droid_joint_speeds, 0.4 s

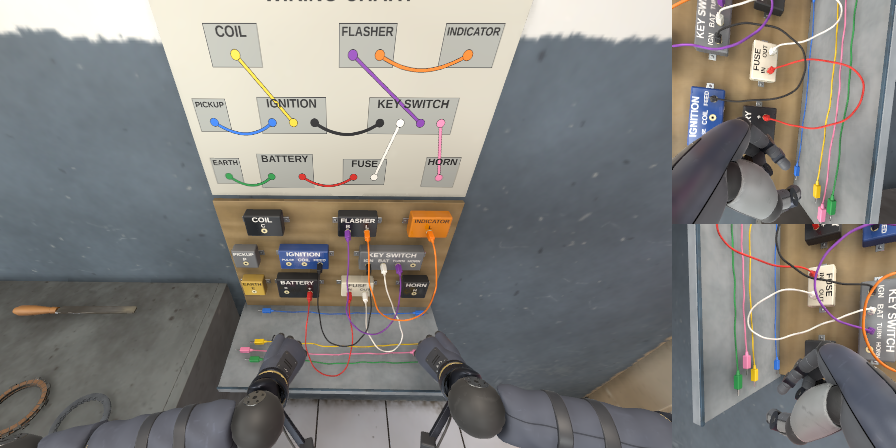R joints 34 57 -80 130 -6 -77 34, 418 -237 126, 32 -54 -78, 81 58 -7, 9, tips 15 30 125, 15 64 126, 6 43 74, -10 40 66, -21 39 60. L joints 29 38 -78 125 -18 -84 34, 426 123 125, 42 45 -79, -80 60 -8, 9, tips 15 -29 124, 15 -64 126, 6 -43 74, -10 -40 66, -21 -39 60. Torso joints 819. Base. Head 0 39. Camera 136 -1 742, 78 -1 -62, -1 -100 0

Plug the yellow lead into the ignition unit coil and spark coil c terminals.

[-0.18, -0.41, 0.11, -0.53, -0.16, -0.34, 0.42, 0.91, 0.000, 0.000, 0.000, 0.000, 0.000, 0.000, 0.000, 0.000, 0.000, 0.000, 0.000, 0.000, 0.000, 0.000, 0.000, -0.17, -0.08, 0.19, -0.46, -0.07, -0.16, 0.35, 0.91, 0.000, 0.000, 0.000, 0.000, 0.000, 0.000, 0.000, 0.000, 0.000, 0.000, 0.000, 0.000, 0.000, 0.000, 0.000, 0.000, 0.000, 0.000, 0.000, 0.00, 0.00]
